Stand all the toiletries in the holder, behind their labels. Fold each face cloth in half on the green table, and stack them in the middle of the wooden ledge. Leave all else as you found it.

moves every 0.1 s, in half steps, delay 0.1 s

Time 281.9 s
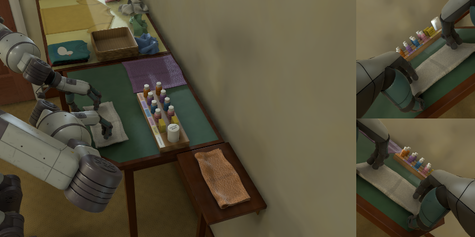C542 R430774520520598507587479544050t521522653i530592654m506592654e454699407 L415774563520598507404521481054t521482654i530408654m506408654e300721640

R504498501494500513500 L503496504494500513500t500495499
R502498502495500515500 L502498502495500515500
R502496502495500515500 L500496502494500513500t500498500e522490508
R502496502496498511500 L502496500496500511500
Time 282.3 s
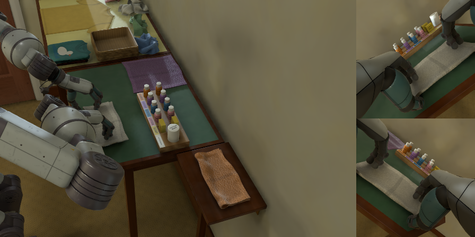C542 R431773520509600503589491545049t521523653i530592654m506592654e455695407 L416773563510599503402510481049t522477653i530408654m506408654e305719642

R502500500497498507500 L500498502
R502500500499500504500 L500500502499500504500
hold
L500500500
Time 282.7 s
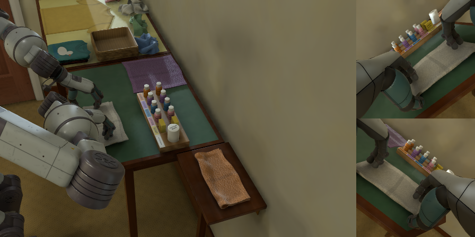C542 R431773520505600501589494545049t521523653i530592654m506592654e456694406 L415773563506600502402507481048t522477653i530408654m506408654e306718643

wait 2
R500502500
R500504500 L500504500
R500506500 L500506500500500502500
R500508500 L500510500
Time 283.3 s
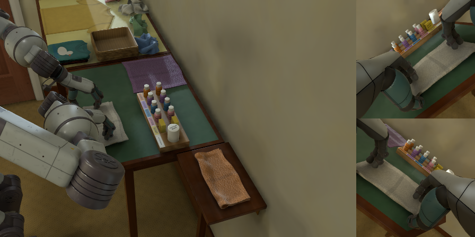C542 R431774520506600502589494545049t521523653i530592654m506592654e456694406 L415773563506600502402507481048t522477653i530408654m506408654e306719642

R500510500e500500502 L502510500
R500510500e500500502 L500510498498500502500
R500508500 L500506500
L500506500
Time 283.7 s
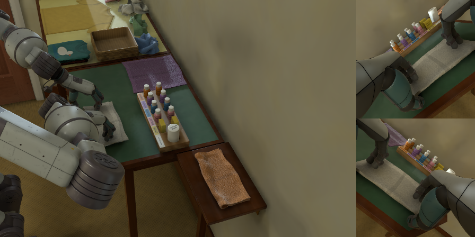C542 R431775520506600502589494545049t521523653i530592654m506592654e456695406 L415775563505600502402505481048t522477653i530408654m506408654e307719642

R500504500
hold
hold
Li500500501
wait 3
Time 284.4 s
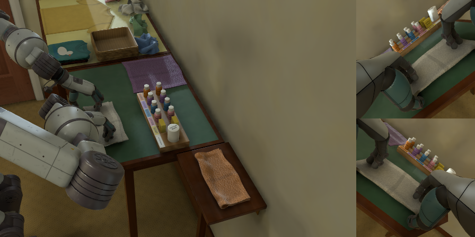C542 R431776520506600502589494545049t521523653i530592654m506592654e455695406 L415776563505600502402505481048t522477653i530408655m506408654e307719642

R502500502m500500501 L502500502
R505500503 Lm500500501
R507500505 L505500503i499499500
R507500505 L507502503
R509500504 L507502505
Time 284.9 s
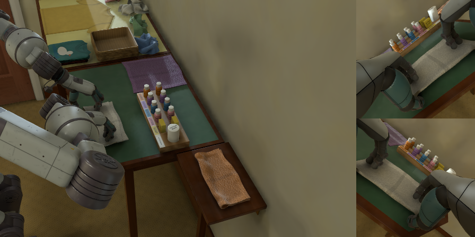C542 R432776520506600502589494545048t521523653i530592654m506592655e456695407 L416776563505600502402505481048t522477653i530408655m506408655e307719642

R509500506 L507500505
R509500506 L507500505i500499499m500498500
R509500506 L507502505
R509500504m500501500 L507502503i501499500m500498500
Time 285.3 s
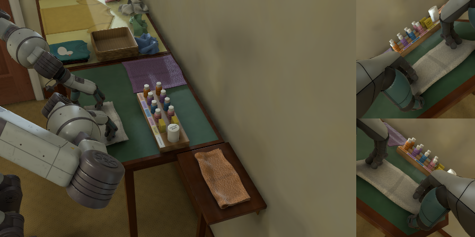C542 R433776521505600502589494545048t521523653i530592654m506592655e456694407 L417776564505600502402505481048t522477653i529408654m506409655e307719642

R509500504 L507500503m500498500
R507500505e503494504 L507500503m500498500
R507502505m501501499e503494504 L505500503m500498500
R507500503e502494502 L505500503
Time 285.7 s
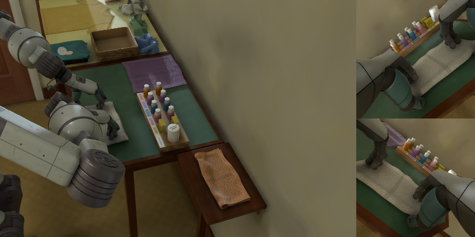C542 R435776522506600502589494545048t521523653i530592654m506592655e456694408 L418775565505600502402505481049t522477653i530408655m506408654e308719642

Re502498500 L502502502
R502500502m500501500
hold
Rm499500501
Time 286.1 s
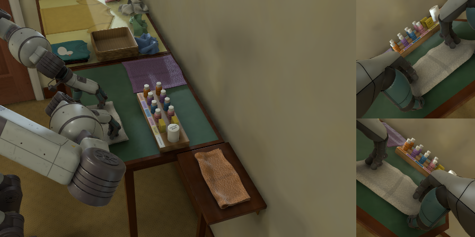C542 R436776523506600502589494545049t521523653i530592654m507593654e456693408 L419776565505600502402505481049t522477653i530408655m506407654e308719642

hold
Lm500500501
R500500500502500500500t500502500i500499500m500499500 Lt500498500i500502500m500501501
R502500502502500498500t500505500i500496500m500495500 L502502502502500498500t500495500i500505500m500505500
R505502503 L506502501503500495500m500506500
R507502503501500496500t500505500i500496500m500495500 L506502501503500493500t500495500i500505500m500506500
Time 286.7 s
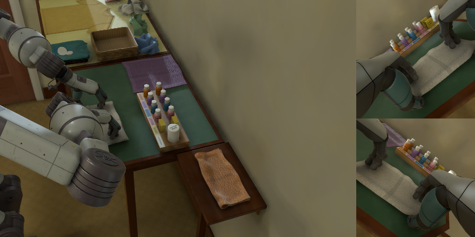C542 R436776523506600502589493545046t521525653i530591654m506591655e456694407 L419776565505600502402505481046t522475653i530409655m506409655e308719642

R507500503t500504500i500496500m500495500 L507502503501500494500t500496500i500505500m500506500
R507500503502500498500t500504500i500496500m500495500 L507502503t500496500i500505500m500506500
R509500504502500498500t500504500i500496500m500495500 L509502502502500498500t500496500i500505500m500506500
R509502504t500505500i500496500m500495500 L509502502502500498500t499496500i500505500m500506500
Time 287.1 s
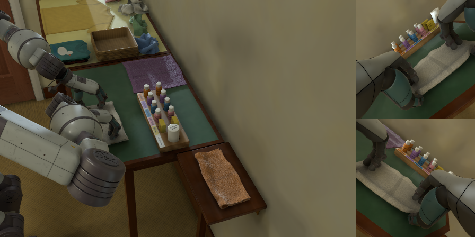C542 R437776523508600503589491545035t521530653i530585654m506585655e456694408 L421776565509600503402509481034t522470653i530416655m506416655e307720641

R507502505500500498500t500505500i500496500m500495500 L507502503t499495500i500505500m500506500
R507500503501500496500t500505500i500496500m500495500 L506500501500500498500t499495500i500505500m500506500
R507500503t500505500i500496500m500495500 L506500501501500496500t500495500i500505500m500506500
R507500503501500496500t500505500i500496501m500495500 L506502501t500495500i500505500m500506499
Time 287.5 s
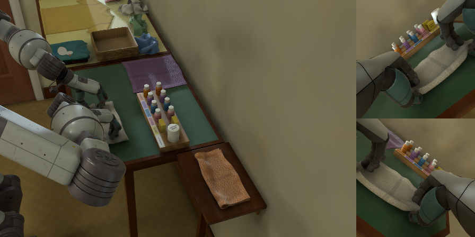C542 R439776524511599504588489545023t522535654i530580654m506578655e456694408 L422776566511599504402511481021t521464654i530423655m506423655e308721641

R505500503501500496500t499505500i500496501m500495500 L506502501501500496500t500494500i500505500m500506499
R505502503501500496500t499506500i500495500m500495500 L506502501501500496500t500494500i500505500m500506499
R505502503501500496500t499506500i500493500m500495500e501498506 L504502501501500496500t500494500i500505500m500506500
R505502503503500493500t500507500i500493500m500494500e501498506 L504502501503500493500t500492499i500505500m500505500
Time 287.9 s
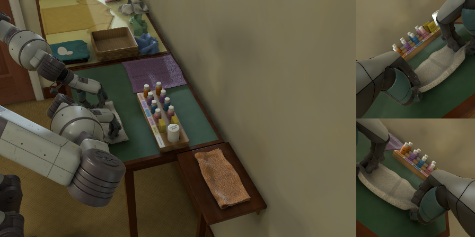C542 R440776525513599504588487545014t522539654i530575655m506573655e456695408 L423776566513599505403514481012t522461654i530428655m506428655e307721641

R505500503503500493500t500508499i500494500m500494500e501502504 L506502501503500493500t500491499i500506500m500506500
R504504501503500493500t500503498i500492499m500494499 L506502501503500493500t499496498i500507499m500507499
R504502501503500493500t500503498i500492499m500493499 L507504503503500493500t500496499i500508499m500507499
R507502503501500494500i500492499m500493499 L507504503503500493500t500492498i500505499m500503498
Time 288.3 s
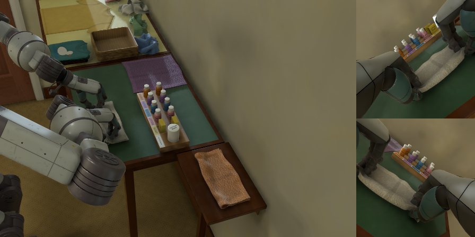C542 R441776525518598506587481545008t522540655i530568656m506567655e456695409 L424775566518598506403519482008t522461655i530433655m506433656e306722640

R505502503501500496500m500496499 L504504501501500494500t500484497i499506498m500503498
Rt500513497i500494497m500498498 L506506501501500496500t501477494i499509496m501505497
R502504500500500498500t501521495i499490496m501496497 Lt502474492i499512494m501507496
R502504500500500498500t501526493i499487495m501494497 L504504501t502475492i499513494
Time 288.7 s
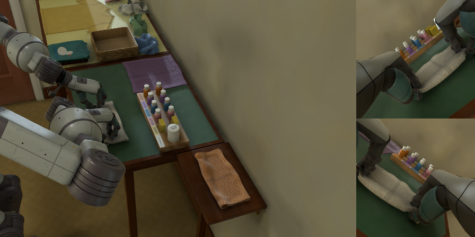C542 R441776526520598507587479545006t522538654i530564655m505564654e456696409 L425775566521598507404522482005t522459655i530435655m506434655e306723640

Rt501524493
Lm500507497
Rt501524492i500486494
Rm500494497
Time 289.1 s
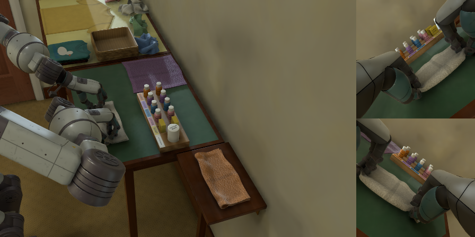C542 R441776526521598507587478545003t522540654i530564655m506563654e456696410 L425775566521598507404522482003t522458654i529434655m506434655e306723640

hold
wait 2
R504500501 L502500502
R504496501 L505498503500500498500
R507490503502498498500 L507492503502498498500e505496503
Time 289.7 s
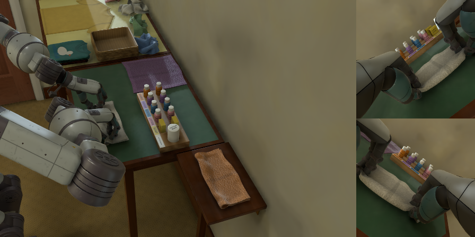C542 R442776526521598507587478545003t523541654i531564655m505563654e456696409 L425775566521598508404522482003t522458654i529434655m506434655e306723640

R506486501502496498500 L507486503502496498500
R508478500502496498500 L509476502501496496500i500514495
R509474502502496498500e507480495 L511472502501496496500
R511466504501496496500e509476496 L515466503501496496500
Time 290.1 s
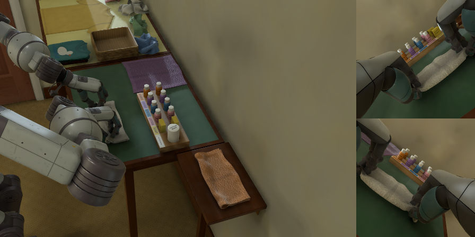C542 R443772526522597508585477546002t523541654i531564655m505563654e456693408 L427772567523597509405524480003t522457654i530434655m505434655e307722640

R515462503501496494500e507474495 L517462503501496496500
R517454503502498491500e505476493 L519456504503498493500
R518450501504500491500e505478493 L519452503504500491500
R520446500504502489500e507478493 L523446502504502489500
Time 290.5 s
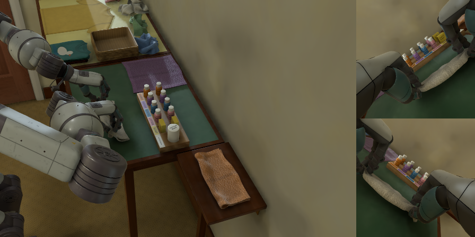C542 R446764527527596510583472548002t523541654i531565655m505563654e458688407 L430764568527596510407528478003t522458654i530434655m505434655e310722640

R526442497504502489500e506472489 L528442499504502489500
R533436494504502489500e503464481 L536438495504502489500
R538438487504502491500e501462471 L540438486504502489500
R545432479504502489500e496456460 L547434479504502489500
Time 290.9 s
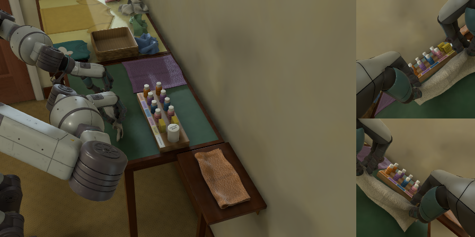C542 R452752526533593513582465546002t523541654i531565655m505563654e459682403 L437752567534593512409536481003t522457654i530434655m505434655e316723640

R549434470504502489500e493454451 L551434470504502489500
R554432463504502489500e487450441 L559432466506502489500
R555436459504502491500e480454439 L560436462504502491500
R559436458504502489500e477454431 L564436459504500489500
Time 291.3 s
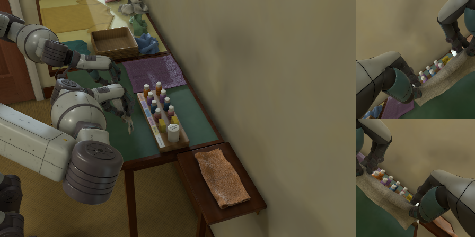C542 R462739520540590515580458544002t523542654i531565655m505563654e456672392 L447739561541590515411543483003t522457654i530434655m505434655e331727635

R563442455502502491500e472454430 L563442455504500489500
R566452451502502491500e466462429 L566452453504502491500
R572456450502502491500e462468428 L570456452502502491500
R575468447503500493500e458474429 L575468447503502493500
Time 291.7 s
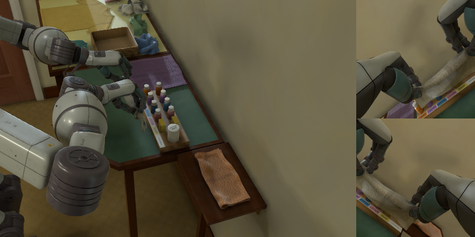C542 R473728512545588516578453542002t523542654i531565655m505563654e452666382 L459728554546587516414548485003t522457654i530433656m505434655e344731629

R575478445503500495500e457478433 L577480445
R577488443e455484437 L579488444501500496500
R579494442501500496500e459484445 L579492444
R581500442e462488452 L579500442501500496500
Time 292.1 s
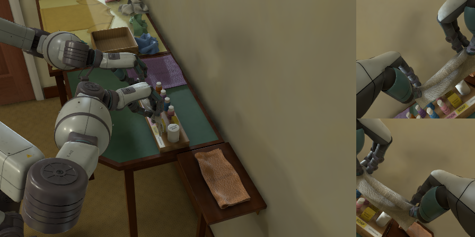C542 R491723500548586516576449541002t523542654i531565655m505563654e441660366 L476723542549586517415551485002t522456654i530433656m505434655e366734615

R579500444501500496500e463490456 L579500444501500496500e570502442
R579498444504500497500e466492462 L579500444501500496500e566498443
R579500442504500497500e469494467 L579500444501500496500e562494441
R580502440502500498500e472496471 L579504442501500496500e560496440
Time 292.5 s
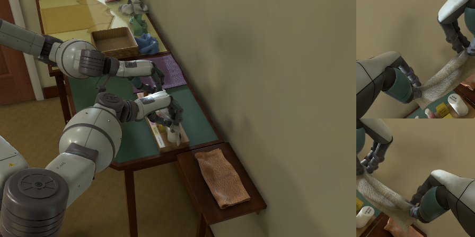C542 R507723489550585517575448540002t523542654i531565656m505563654e435659359 L492723530550585518416552486002t522456654i530433656m505434655e380734602

R579498442501500496500e477496476 L581500444e558492440
R579498444e480496481 L579502444501502496500e556492440
R579500444501500496500e485498485 L579500444e554488441
R581500444e488500488 L579502444501500494500e552486439
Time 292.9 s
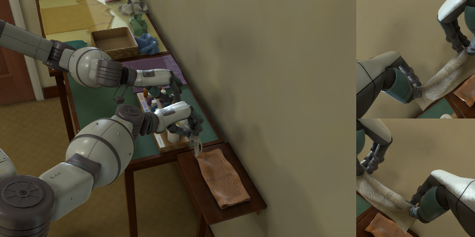C542 R521723479551584517574446540002t523542654i531566656m505563654e432658356 L506723520551584518417554486002t522456654i530433656m505434655e389732593

R579502444501500496500e490500492 L579502446e549484438
R578510448503500495500e498504498 L578512450e544486441
R577518455 L577520457501502496500e538486444
R572530464501500496500 L573532466501502494500e529488452
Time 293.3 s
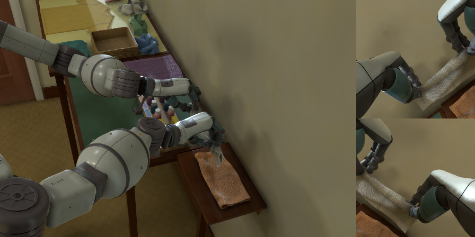C542 R539724467554582519573444540002t523542654i531566656m505563654e431658355 L524724508553583519418556486002t522456654i530433656m505434656e401728577

R568536473 L568538475e522492457
R557544481 L560544484499500496500e516496464
R551544488502500498500 L551548490499500496500e512498469
R542544494 L542546496
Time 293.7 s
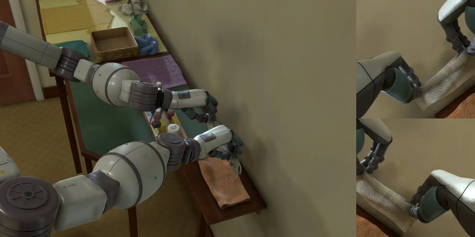C542 R550731462554582519572443540001t523542654i531566656m505563654e434661358 L536730503555581519419557487002t522456654i530433656m505434656e405726571

R536544497501500496500 L536546499
R533540500 L531542502
R528536499 L527540503501500496500
R525528501 L523532502
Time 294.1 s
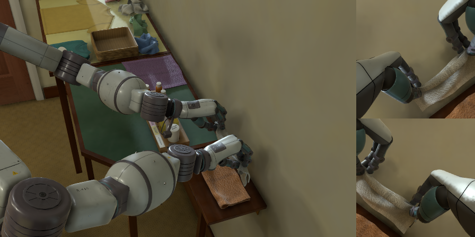C542 R558740461556581519571442539001t523543654i531566656m505563654e437668362 L544739502556581520420558487002t522456654i530433656m505434656e406726566

R518526501 L521530502
R516522499502500498500 L517522503
R512516500 L513518502
R508514498 L508512500
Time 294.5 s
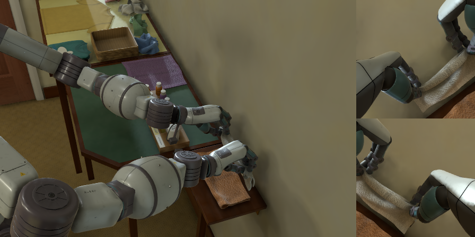C542 R563746461556580520570441539001t523543654i531566656m505563654e439673366 L549745502557580520421560487002t522456654i530433656m505434656e407727562

R506504501 L506508499
hold
hold
R500502500
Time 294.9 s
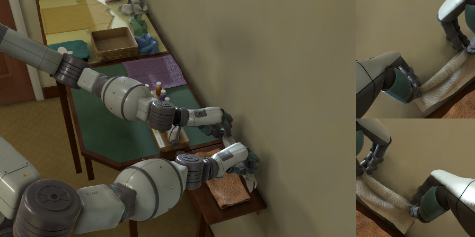C542 R564747461557580520570440539001t523543654i531566656m505563654e439674366 L550747502557580520421560487002t522456654i530433656m505434656e407727561

hold
R500500500
hold
hold
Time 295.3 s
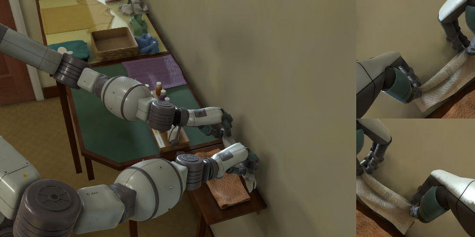C542 R564747461557580520570440539001t523543654i531566656m505563654e439674366 L550747502557580520421560487002t522456654i530433656m505434656e407727561

hold
R500504500 L500502500
R500506500 L498506500e501496506
R502512500500498500500 L498512498500498500500e503494506
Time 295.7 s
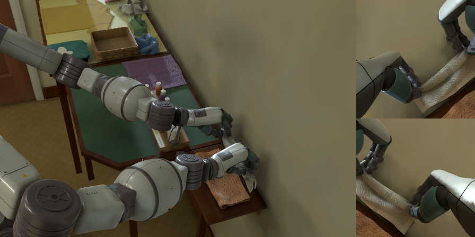C542 R564747461557580520570440539001t523543654i531566656m505563654e439674366 L550747502557580520421560487002t522456654i530433656m505434656e407727561

R502516500 L498516498e505492505
R500526500500496500500 L495524497498496500500e504494501
R500530500500494498500 L493528497498494500500e504494501
R498530498498494500500 L491530496e504496499
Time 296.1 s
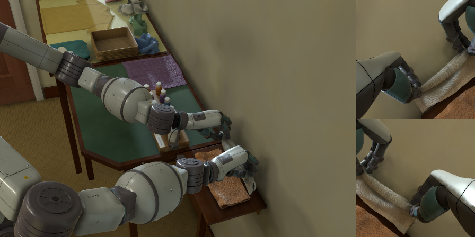C542 R564752461556580521569440541001t523543654i531566656m505563654e439678367 L549751502557580521421560485002t522456654i530433656m505434656e408725562

R493530497498496502500 L489528496501496504500e504496501
R489522496497498507500 L487522496497498507500e505492505
R483522495496500509500 L482520493496500511500e506492509
R480516494496500511500 L480518494496500511500e502496508
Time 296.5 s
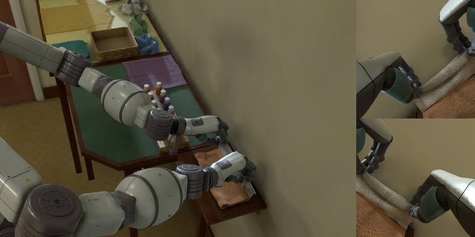C542 R563757460553582521570443543001t523543654i531566656m505563654e439679367 L547756501554581521420557483002t522456654i530433656m505434656e409725563

R478520494496500513500t500521493 L480520494496500513500
R478518492494502513500 L480522494494500513500
R480518494494502513500 L480520494494500513500
R480520494495500515500 L481520496495502515500
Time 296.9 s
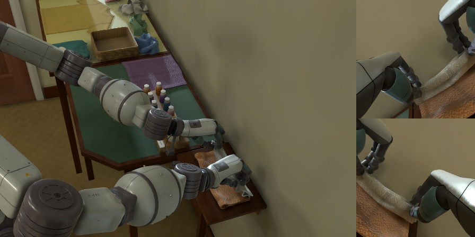C542 R558760459547586518575450544001t523543654i531566655m505562654e440674367 L542760499547586518415550481002t522456654i530433656m505434655e408725564

R481522496493500516500 L483518495493502516500
R483520495493500518500 L485518495493500518500
R483520495492502520500 L485522495494500520500
R485520495492502520500m501495498 L485522497492500520500
